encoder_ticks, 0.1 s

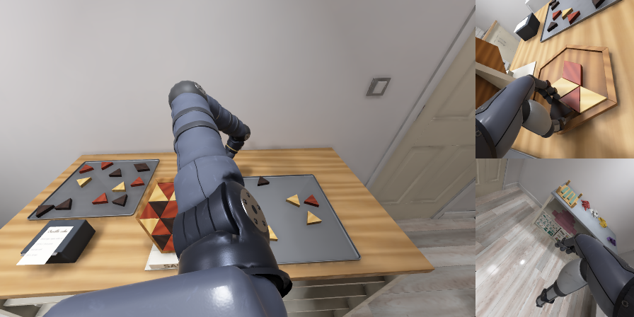R joints 97 38 -56 89 -114 103 -139, 598 -217 422, 0 0 -100, 100 0 0, 96, tips 15 -12 123, 21 106 124, 4 106 125, -13 107 122, -28 104 102. L joints 35 108 -85 79 109 -84 165, 91 690 56, 0 0 -100, 94 34 0, 35, tips 15 -22 124, 24 -73 125, 5 -72 125, -10 -43 56, -22 -42 51. Torso joints 719. Base. Head 80 37. Camera 66 85 604, 14 78 -61, 98 -18 0
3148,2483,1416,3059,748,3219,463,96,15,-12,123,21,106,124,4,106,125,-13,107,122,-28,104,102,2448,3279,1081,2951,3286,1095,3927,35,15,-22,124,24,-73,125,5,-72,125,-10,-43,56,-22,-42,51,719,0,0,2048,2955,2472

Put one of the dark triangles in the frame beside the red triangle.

3148,2482,1416,3058,748,3219,463,96,15,-12,123,21,106,124,4,106,125,-13,107,122,-28,104,102,2446,3269,1076,2945,3286,1102,3927,20,15,-31,122,23,-67,124,6,-68,123,-10,-42,56,-21,-42,51,719,0,0,2048,2954,2471
